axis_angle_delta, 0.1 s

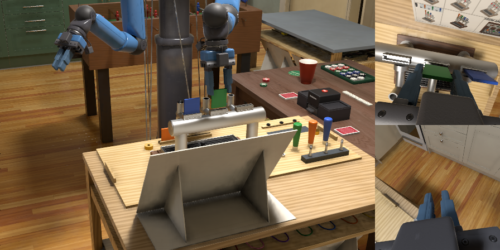R 392 -478 302, 63 -44 -64, -58 -81 0, 16. L 710 20 303, 20 4 -98, 21 -98 0, 49. Base. Camera 2126 -322 838, -90 15 -41, 17 99 1

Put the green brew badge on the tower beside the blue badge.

right position: 0.0 0.0 0.0
left position: 0.0 0.0 -0.5; gripper: 3.9
base: 0.0 0.0 0.0
